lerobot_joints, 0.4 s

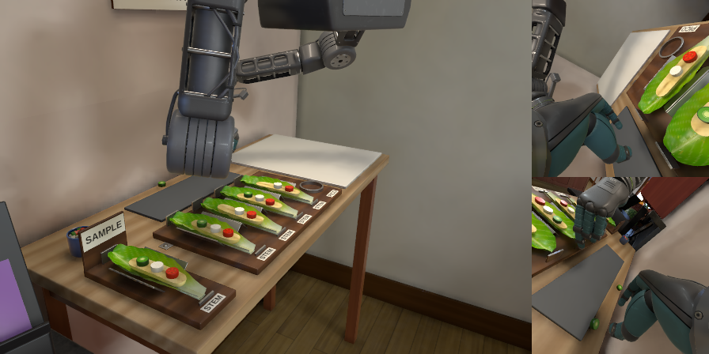R joints 35 35 -60 82 81 -54 -76, 496 -104 100, 18 3 -98, -14 99 1, 20, tips 15 22 124, 15 72 125, 6 43 74, -10 40 66. L joints -7 18 -44 111 16 -53 -44, 334 -23 95, 33 5 -94, -15 99 0, 21, tips 15 -22 125, 15 -72 126, 6 -43 74, -10 -40 66. Torso joints 583. Base. Camera -430 745 479, 57 -73 -37, -78 -62 2
{"right_j1.pos": 35.0, "right_j2.pos": 34.7, "right_j3.pos": -59.7, "right_j4.pos": 82.3, "right_j5.pos": 81.4, "right_j6.pos": -53.8, "right_j7.pos": -76.0, "right_grip.pos": 21, "right_thumb_x.pos": 14.9, "right_thumb_y.pos": 22.1, "right_thumb_z.pos": 124.1, "right_index_x.pos": 15.4, "right_index_y.pos": 71.9, "right_index_z.pos": 125.4, "right_middle_x.pos": 6.2, "right_middle_y.pos": 43.3, "right_middle_z.pos": 74.5, "right_ring_x.pos": -9.9, "right_ring_y.pos": 40.3, "right_ring_z.pos": 66.4, "left_j1.pos": -7.0, "left_j2.pos": 17.9, "left_j3.pos": -44.2, "left_j4.pos": 111.4, "left_j5.pos": 16.3, "left_j6.pos": -53.3, "left_j7.pos": -43.7, "left_grip.pos": 22, "left_thumb_x.pos": 14.7, "left_thumb_y.pos": -21.7, "left_thumb_z.pos": 124.6, "left_index_x.pos": 15.0, "left_index_y.pos": -72.4, "left_index_z.pos": 125.8, "left_middle_x.pos": 5.9, "left_middle_y.pos": -43.3, "left_middle_z.pos": 73.8, "left_ring_x.pos": -9.9, "left_ring_y.pos": -40.2, "left_ring_z.pos": 65.9, "t1.pos": 582.7, "forward.pos": 0.0, "left.pos": 0.0, "turn_left.pos": 0.0}

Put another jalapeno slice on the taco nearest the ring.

{"right_j1.pos": 35.1, "right_j2.pos": 34.7, "right_j3.pos": -59.6, "right_j4.pos": 82.3, "right_j5.pos": 81.4, "right_j6.pos": -53.9, "right_j7.pos": -76.0, "right_grip.pos": 21, "right_thumb_x.pos": 14.4, "right_thumb_y.pos": 21.7, "right_thumb_z.pos": 124.3, "right_index_x.pos": 15.4, "right_index_y.pos": 71.8, "right_index_z.pos": 125.3, "right_middle_x.pos": 6.2, "right_middle_y.pos": 43.4, "right_middle_z.pos": 74.7, "right_ring_x.pos": -9.9, "right_ring_y.pos": 40.3, "right_ring_z.pos": 66.5, "left_j1.pos": 4.4, "left_j2.pos": 19.6, "left_j3.pos": -40.2, "left_j4.pos": 102.4, "left_j5.pos": 30.4, "left_j6.pos": -53.1, "left_j7.pos": -50.3, "left_grip.pos": 21, "left_thumb_x.pos": 14.8, "left_thumb_y.pos": -21.5, "left_thumb_z.pos": 124.6, "left_index_x.pos": 15.0, "left_index_y.pos": -72.8, "left_index_z.pos": 125.8, "left_middle_x.pos": 5.7, "left_middle_y.pos": -43.5, "left_middle_z.pos": 74.2, "left_ring_x.pos": -9.9, "left_ring_y.pos": -40.2, "left_ring_z.pos": 65.8, "t1.pos": 582.2, "forward.pos": 0.1, "left.pos": 0.1, "turn_left.pos": 0.0}
